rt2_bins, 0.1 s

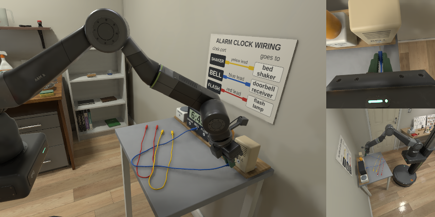R 815 -177 52, 46 8 -89, 16 -99 0, 10. Base. Camera 427 -626 489, 27 88 -40, 96 -28 2

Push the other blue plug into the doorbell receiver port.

0 129 128 128 128 128 128 255 128 128 128
